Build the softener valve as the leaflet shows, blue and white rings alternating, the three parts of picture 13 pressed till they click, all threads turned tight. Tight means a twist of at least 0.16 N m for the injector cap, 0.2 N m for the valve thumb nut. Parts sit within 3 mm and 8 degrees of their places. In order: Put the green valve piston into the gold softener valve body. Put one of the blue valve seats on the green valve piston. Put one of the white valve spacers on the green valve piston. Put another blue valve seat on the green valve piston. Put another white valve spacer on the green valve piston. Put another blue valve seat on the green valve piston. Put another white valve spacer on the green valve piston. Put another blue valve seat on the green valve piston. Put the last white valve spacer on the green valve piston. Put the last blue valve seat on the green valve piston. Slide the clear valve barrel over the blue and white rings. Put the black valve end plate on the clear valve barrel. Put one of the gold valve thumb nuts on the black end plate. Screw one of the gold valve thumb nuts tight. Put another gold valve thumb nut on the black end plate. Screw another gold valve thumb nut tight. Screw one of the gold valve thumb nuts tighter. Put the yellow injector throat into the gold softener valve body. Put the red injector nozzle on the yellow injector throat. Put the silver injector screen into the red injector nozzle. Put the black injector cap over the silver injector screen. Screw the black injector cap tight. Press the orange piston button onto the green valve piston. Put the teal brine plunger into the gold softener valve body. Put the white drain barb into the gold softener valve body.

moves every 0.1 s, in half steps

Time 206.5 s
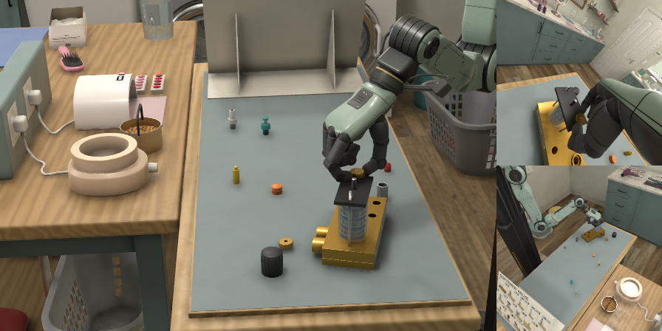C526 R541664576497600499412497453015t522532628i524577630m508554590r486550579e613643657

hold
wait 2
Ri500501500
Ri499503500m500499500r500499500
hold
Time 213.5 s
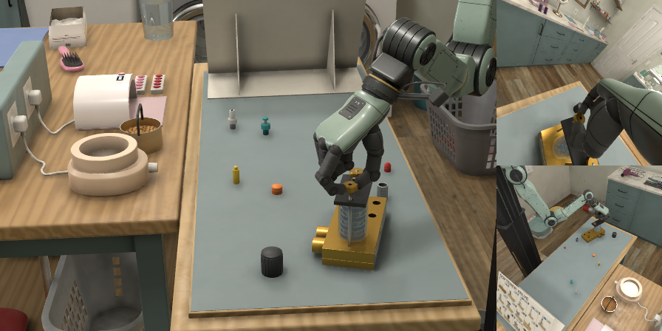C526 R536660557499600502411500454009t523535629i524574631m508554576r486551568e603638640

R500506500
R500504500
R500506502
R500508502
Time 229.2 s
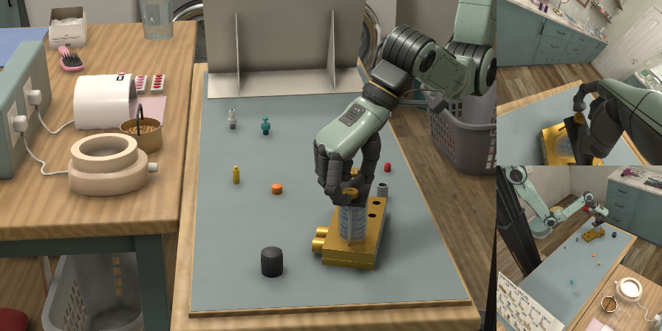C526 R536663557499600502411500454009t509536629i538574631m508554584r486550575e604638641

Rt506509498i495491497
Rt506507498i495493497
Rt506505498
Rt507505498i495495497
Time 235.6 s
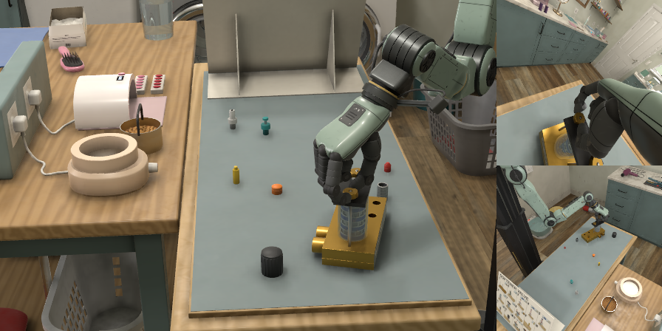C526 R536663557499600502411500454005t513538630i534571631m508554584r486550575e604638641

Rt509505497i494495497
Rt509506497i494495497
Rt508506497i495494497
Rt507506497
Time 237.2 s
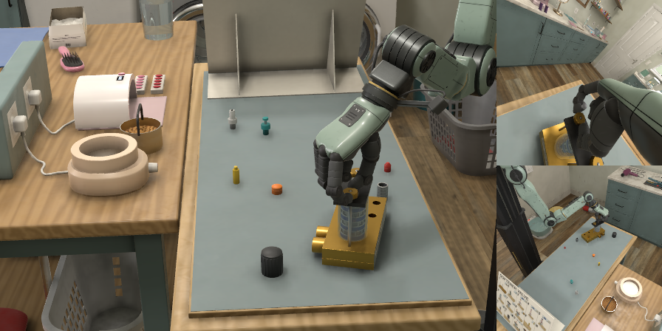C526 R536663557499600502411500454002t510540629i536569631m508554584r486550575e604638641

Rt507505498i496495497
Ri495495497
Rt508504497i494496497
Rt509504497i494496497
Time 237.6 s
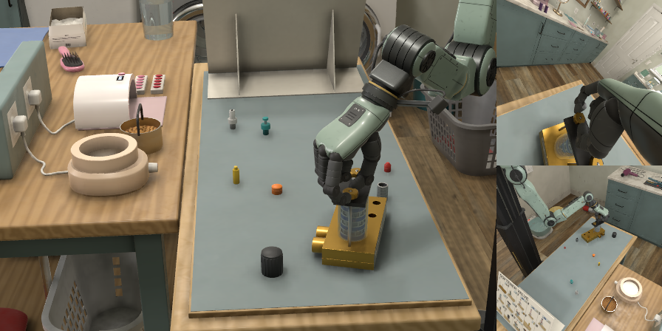C526 R536663557499600502411500454005t513538629i533571631m508554584r486550575e604638641

Rt509505497i494495497
Rt509506497i495494497
Rt508506497i495493497
Rt507506497
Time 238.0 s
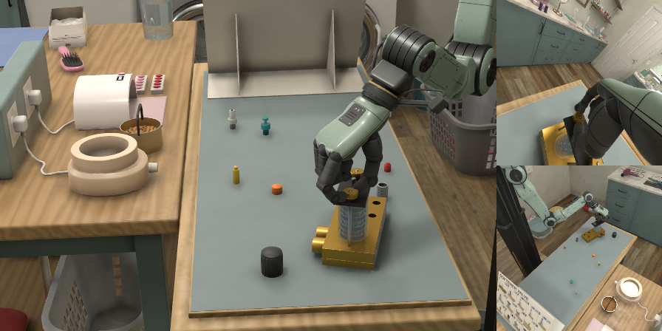C526 R536663557499600502411500454009t520536630i525574632m508554584r486550575e604638641

Rt503499499i498501499
Rt501498499i500504499
Rt500498499i501504499
Rt496499500i505502500
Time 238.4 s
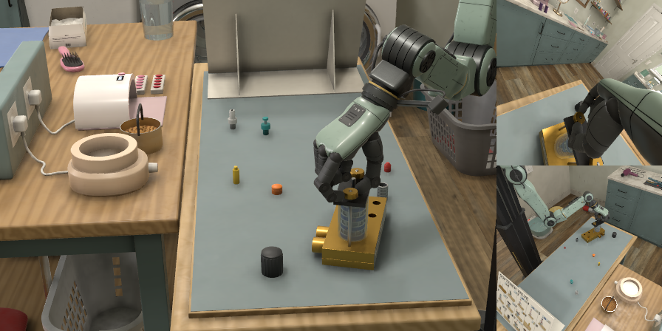C526 R536663557499600502411500454013t523534629i524578631m508554584r486550575e604638641

Rt491500500i510499500
Rt487502500i512496500
Rt488504500i509495500
Rt495505500i503494500
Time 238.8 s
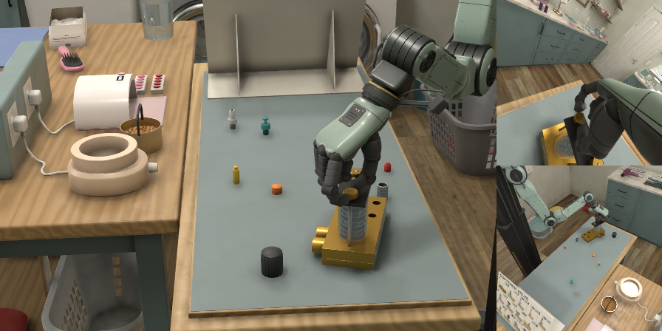C526 R536663557499600502411500454010t509535629i537575631m508554584r486550575e604638641

Rt502508499i498492499
Rt506509498i495491497
Rt507506499
hold
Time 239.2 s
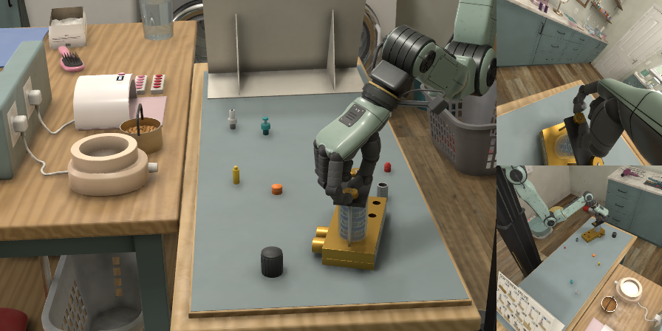C526 R536663557499600502411500454002t510540629i536569631m508554584r486550575e604638641

Rt507505498i496495497
Rt507504497i494495497
Rt509504497i494496497
Rt509505497i494495497
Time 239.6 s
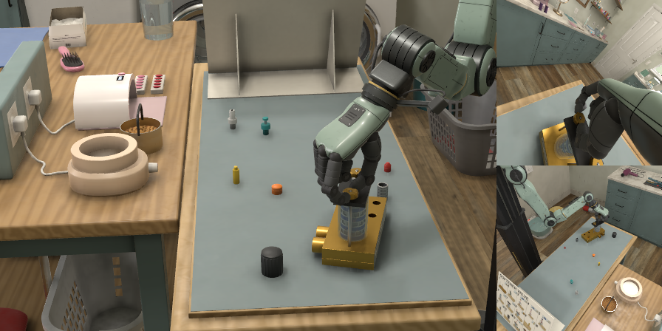C526 R536663557499600502411500454006t514538629i532572631m508554584r486550575e604638641

Rt509506497i495495497
Rt508506497i495494497
Rt507506497
Rt503499499i497500499
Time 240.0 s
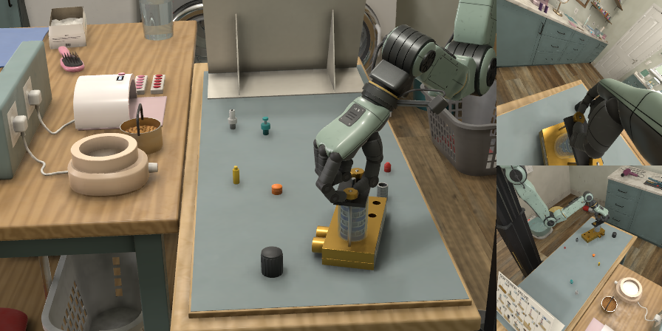C526 R536663557499600502411500454009t522536630i525574631m508554584r486550575e604638641

Rt502498499i499503499
Rt501497499i500504499
Rt498498500i503503500
Rt493500500i508500500
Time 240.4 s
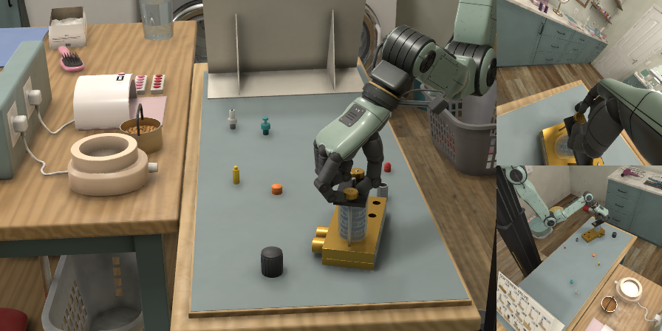C526 R536663557499600502411500454014t523533629i525578631m508554584r486550575e604638641

Rt488502500i512497500
Rt487504500i511495500
Rt492505500i506494500
Rt499507499i500493499
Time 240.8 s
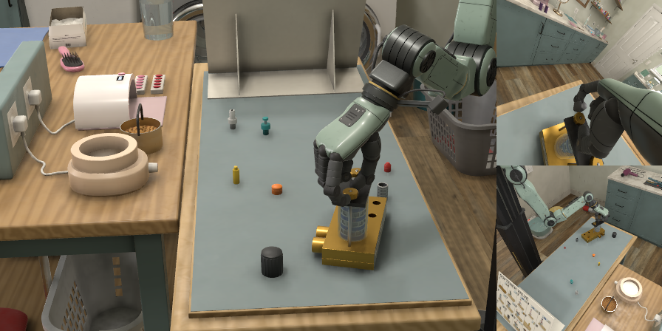C526 R536663557499600502411500454008t508536629i538573631m508554584r486550575e604638641

Rt505509499i496491498
Rt506509498i495492497
Rt506506499i495494498
R500502500t507505498i495495497
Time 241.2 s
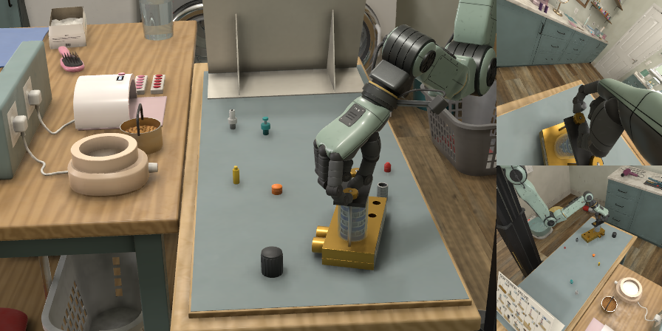C526 R536663557499600502411500454002t510540629i536570631m508554584r486550575e604638641

Rt508504498i495495497
Rt509504497i495495496
Rt509505497i494495497
Rt510505497i494495497
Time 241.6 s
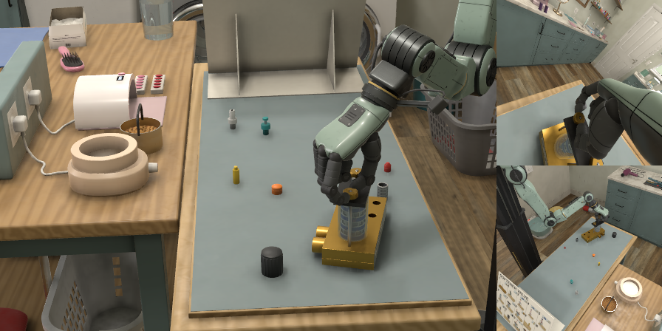C526 R535663557499600502411500454006t515537629i532572631m508554584r486550575e604638641

Rt509506497i494494497
Rt508506497i496493497
hold
Rt502499499i499501499
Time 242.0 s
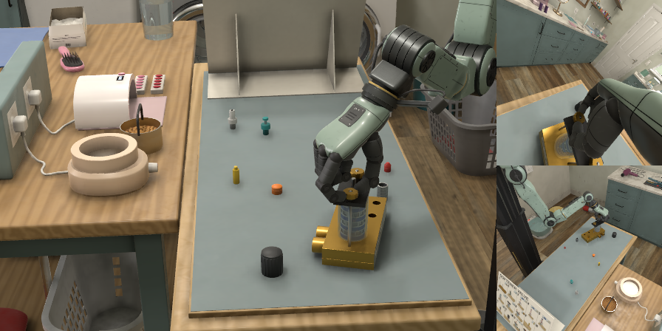C526 R536663557499600502411500454009t523536629i524574631m508554584r486550575e604638641

Rt501497499i500504499
Rt499497499
Rt495499500i505502500
Rt489501500i510499500
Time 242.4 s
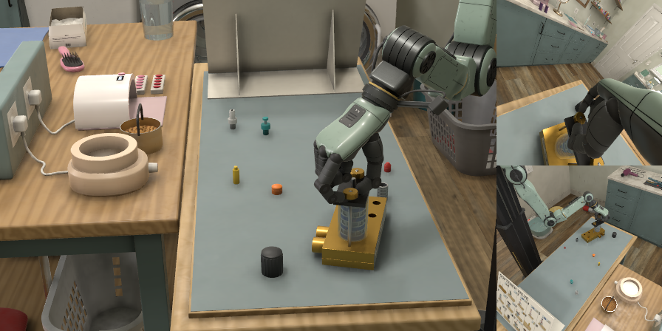C526 R536663557499600502411500454014t521533629i526578631m508554584r486550575e604638641

Rt487503500i513495500
Rt490504500i509494500
Rt497506500i503494500
Rt503508499i497492498
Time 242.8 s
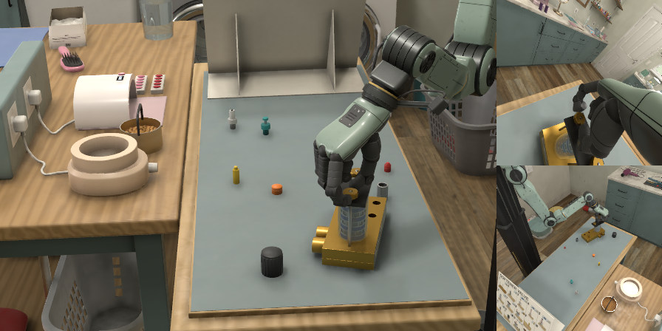C526 R536663557499600502411500454006t508537629i538572631m508554584r486550575e604638641

Rt506509498i494491497
Rt506506499i495494498
Rt506505499
Rt507505498i496495497
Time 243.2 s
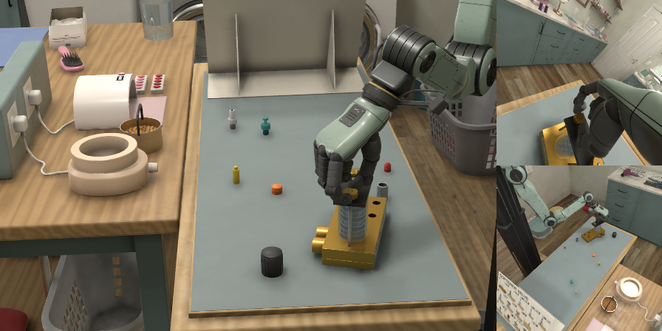C526 R536663557499600502411500454003t511540629i535570631m508554584r486550575e604638641

Rt508504498i495495497
Rt509504497i494496497
Rt509505497i494495497
Rt509506497i495495497
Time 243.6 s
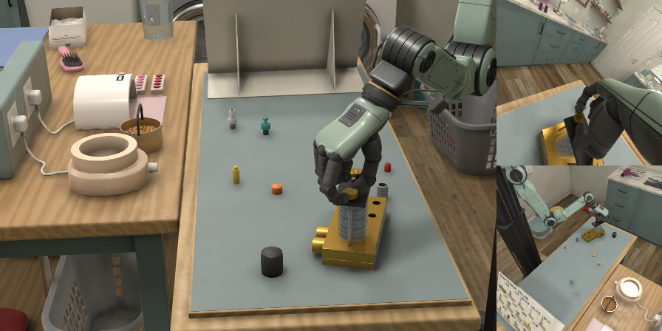C526 R536663557499600502411500454007t516537630i530573632m508554584r486550575e604638641

Rt508506497i495494497
Rt507507496
Rt503499499i498500499
Rt502498499i500503499
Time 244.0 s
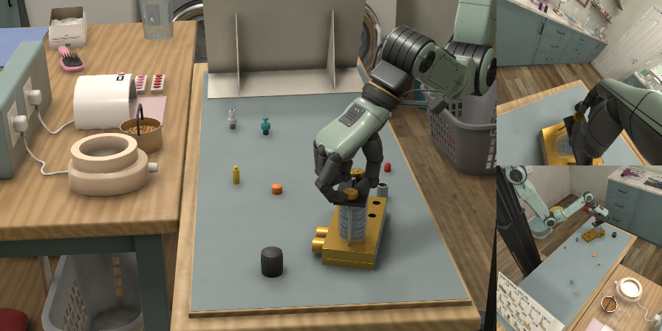C526 R536663557499600502411500454010t522535629i524575632m508554584r486550575e604638641

Rt500497499i500504499
Rt497499499i503502499
Rt491500500i508500500
Rt487502500i512496500
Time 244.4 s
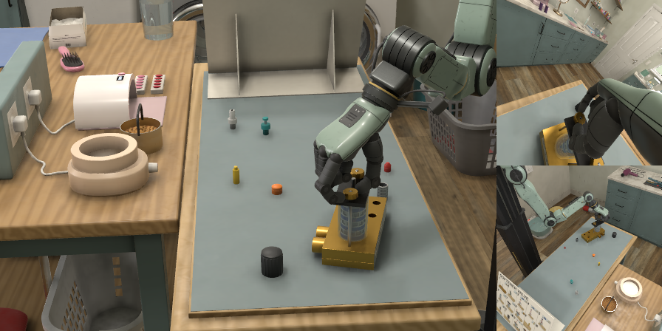C526 R536663557499600502411500454014t519533629i528578631m508554584r486550575e604638641

Rt488504500i511495500
Rt494505500i505494500
Rt501507499i499493499
Rt506509499i495491498
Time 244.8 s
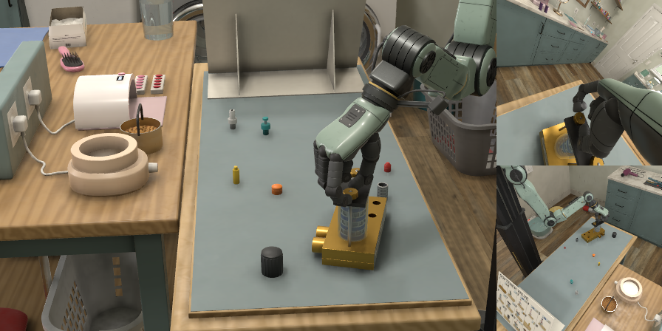C526 R536663557499600502411500454004t508539629i537571631m508554584r486550575e604638641

Rt507507499i495493498
hold
Rt507505498i496495497
Rt507504498i495495497
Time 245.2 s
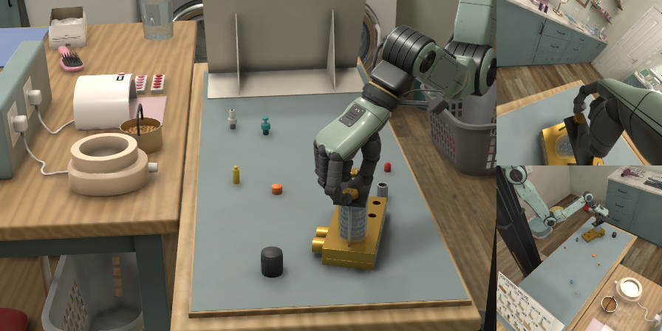C526 R536663557499600502411500454003t511540629i535570631m508554584r486550575e604638641

Rt508504497i494495496
Rt509505497i494495496
Rt509506497i495495497
R500500500t508506497i495494497
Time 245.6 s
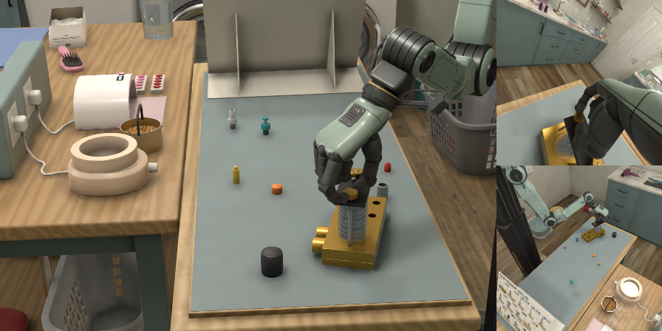C526 R536663557499600502411500454008t518537629i529573631m508554584r486550575e604638641

Rt507506497
Rt503499499i497500499
Rt502498499i499502499
Rt502497499i500504499
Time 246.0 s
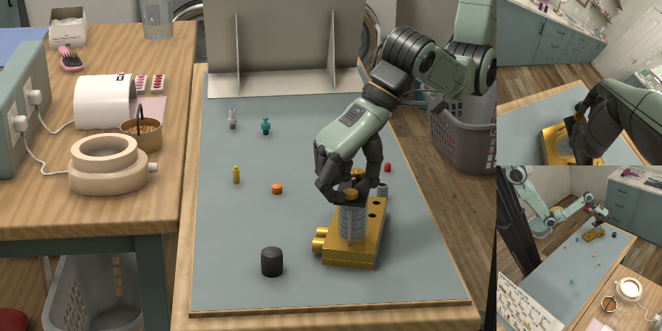C526 R536663557499600502411500454011t522534629i524575631m508554584r486550575e604638641

Rt500498500i502503500
Rt494500500i507501500
Rt488502500i511498500
Rt487504500i512495500
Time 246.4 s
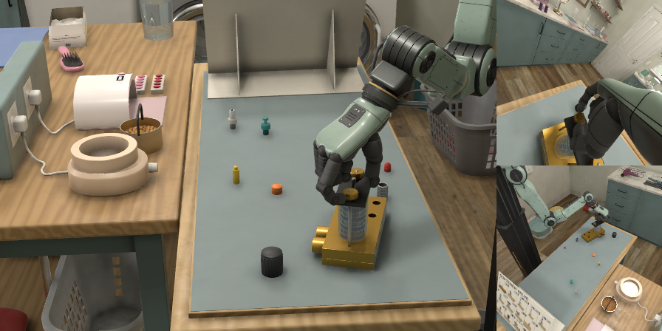C526 R536663557499600502411500454013t517533629i531577631m508554584r486550575e604638641

Rt491504500i507494500
Rt498506499i501493499
Rt504508499i496492498
Rt506509498i495492497
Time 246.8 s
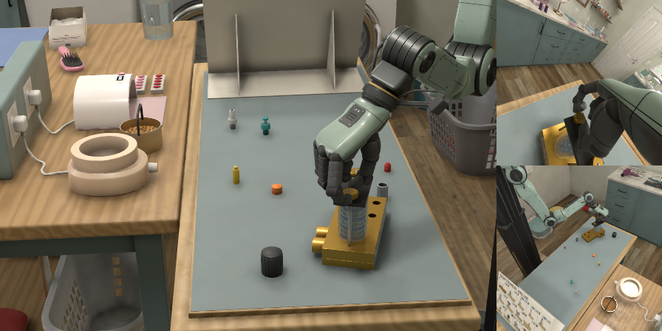C526 R536663557499600502411500454004t509539629i537570630m508554584r486550575e604638641

Rt506506499i495494498
Rt506505498
Rt507505498i495495497
Rt508504497i495495496
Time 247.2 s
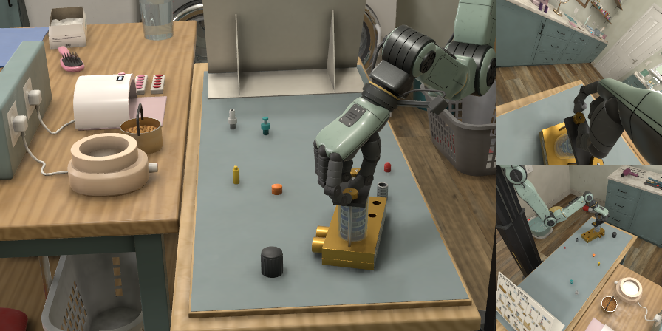C526 R536663557499600502411500454004t511539629i534570631m508554584r486550575e604638641

Rt509505497i494495496
Rt509505497i494495497
Rt509506497i494494497
Rt509506497i496493497
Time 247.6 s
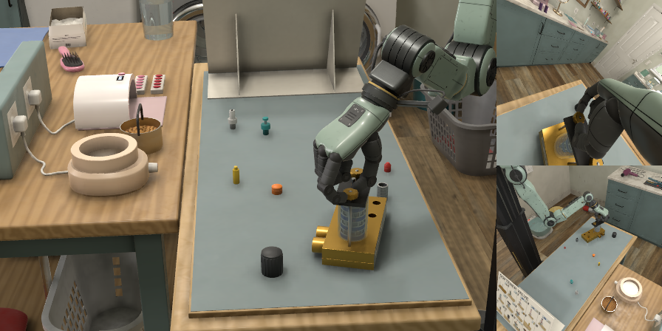C526 R536663557499600502411500454008t518537629i527574632m508554584r486550575e604638641

Ri498493497
Rt503499499i499501499
Rt501498499i500504499
Rt500497499
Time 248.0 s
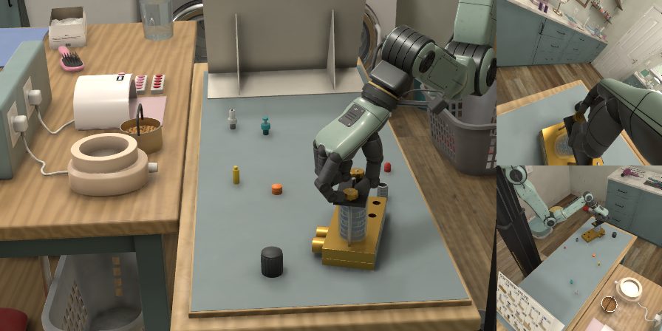C526 R536663557499600502411500454011t523534629i524576631m508554584r486550575e604638641

Rt496499500i504502500
Rt490501500i509499500
Rt486503500i512496500
Rt489504500i510495500
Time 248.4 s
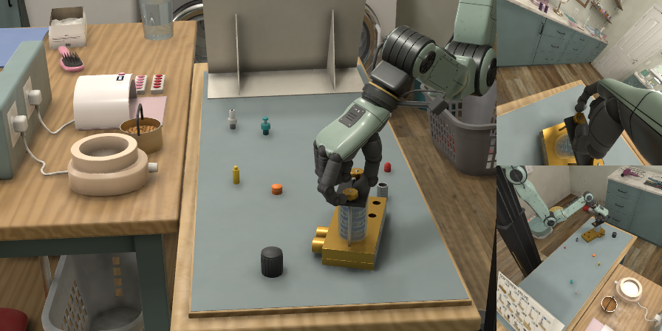C526 R536663557499600502411500454012t513534629i533576631m508554584r486550575e604638641

Rt496505500i504494500
Rt502507499i498492499
Rt506509498i495491497
Rt506506499
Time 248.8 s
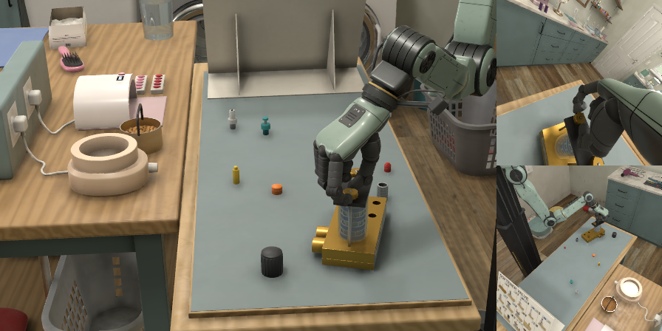C526 R536663557499600502411500454002t510540629i536569631m508554584r486550575e604638641

Rt506505498i496495497
Rt507505498i495495497
Rt507504498i494496497
Rt508504498i494496497
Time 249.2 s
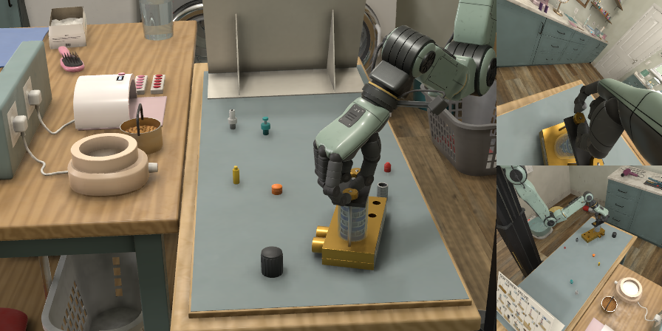C526 R536663557499600502411500454005t513538629i533571631m508554584r486550575e604638641

Rt509505497i494495497
Rt509506497i495495497
Rt509506497i496494497
Ri497493497
